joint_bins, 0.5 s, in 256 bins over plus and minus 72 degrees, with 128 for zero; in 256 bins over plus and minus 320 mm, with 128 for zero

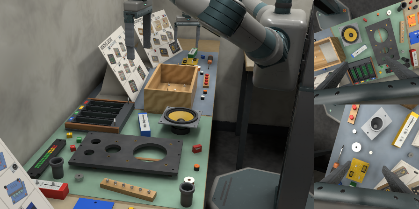R joints 107 62 -101 109 -81 91 -67, 552 -381 914, 0 1 -100, 92 40 0, 110. L joints 153 63 -130 100 118 -104 31, 482 469 1120, 0 0 -100, 0 100 0, 128. Torso joints 587. Base. Camera 29 1524 1451, 31 -85 -42, -94 -35 1

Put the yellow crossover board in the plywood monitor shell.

121 137 123 122 121 121 130 219 128 128 128 128 128 128 128 255 128 128 128 128
